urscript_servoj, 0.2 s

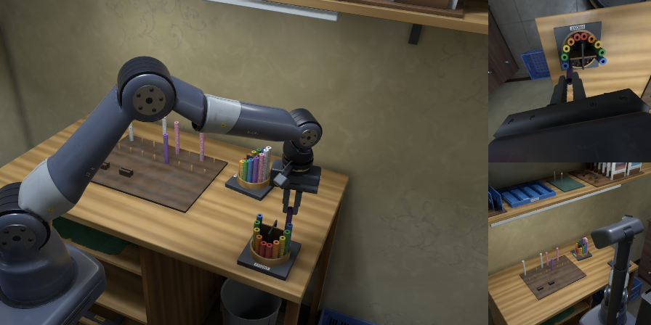R joints 52 50 55 2 74 -62, 424 -454 156, 3 1 -100, -16 99 0, 13. Torso joints 484. Base. Camera -399 -630 831, 78 29 -55, 38 -93 5
servoj([0.9063, 0.8776, 0.9514, 0.0305, 1.2992, -1.0740])
rq_move(224)
set_torso([0.484])
set_base([0.000, 0.000, 0.0000])

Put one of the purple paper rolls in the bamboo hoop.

servoj([0.9105, 0.8830, 0.9624, 0.0306, 1.2827, -1.0782])
rq_move(229)
set_base([0.000, 0.000, -0.0001])
